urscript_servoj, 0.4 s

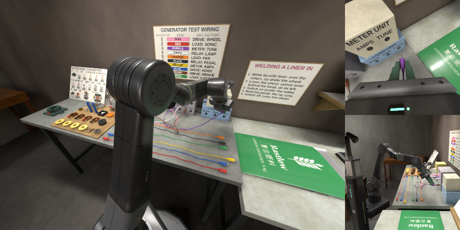R joints 77 30 70 -10 43 16, 117 -659 143, 2 -62 -79, -100 -3 0, 15. Torso joints 240. Base. Head -42 34. Camera -105 -62 500, 61 -55 -57, -67 -74 0
servoj([1.3460, 0.5196, 1.2205, -0.1739, 0.7536, 0.2815])
rq_move(221)
set_torso([0.240])
set_base([0.000, 0.000, 0.0000])
set_head([-0.7387, 0.6015])

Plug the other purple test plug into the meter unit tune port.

servoj([1.4208, 0.5500, 1.0442, 0.1449, 0.8976, -0.2345])
rq_move(255)
set_base([0.000, 0.000, -0.0001])
